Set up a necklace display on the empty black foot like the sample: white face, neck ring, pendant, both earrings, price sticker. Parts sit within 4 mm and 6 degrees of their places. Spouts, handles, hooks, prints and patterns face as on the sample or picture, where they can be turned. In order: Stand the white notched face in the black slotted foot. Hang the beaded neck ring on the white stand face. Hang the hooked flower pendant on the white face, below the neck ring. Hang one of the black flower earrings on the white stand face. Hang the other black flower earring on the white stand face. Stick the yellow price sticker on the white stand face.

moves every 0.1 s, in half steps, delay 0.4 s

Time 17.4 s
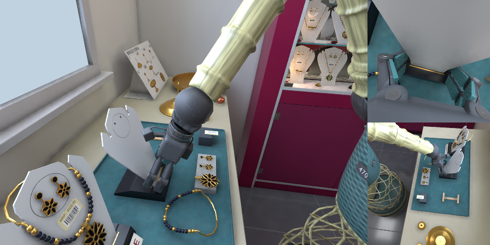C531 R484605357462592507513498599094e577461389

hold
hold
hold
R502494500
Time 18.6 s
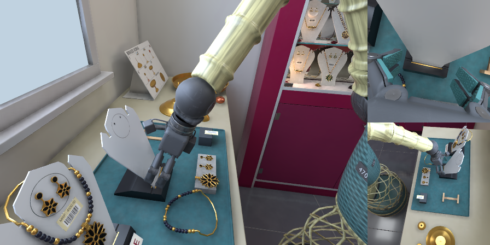C531 R486598357465593509520498598112e580459391

R494436501501536484460
R492438499499536484460
R488438500499536484460
R484438503501534484472e487510494
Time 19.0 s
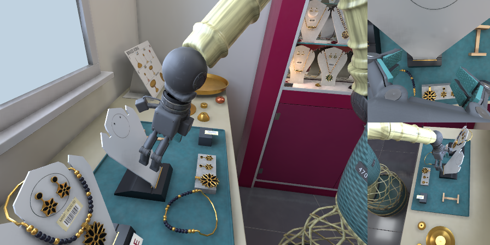C531 R487584357479597516544494590112e582457396

R480440501501534484500e483514493
R476444502500536486500e478518487
R472444503500536486500e473520486
R468446505501536484500e467526485
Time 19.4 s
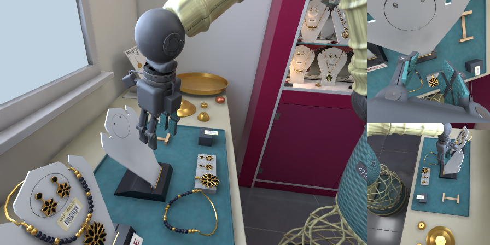C531 R485570357496598519566488574052e582457394

R462450506501536484500e461534484
R456456505502536486500
R452462506502536486500
R450468506499534484500
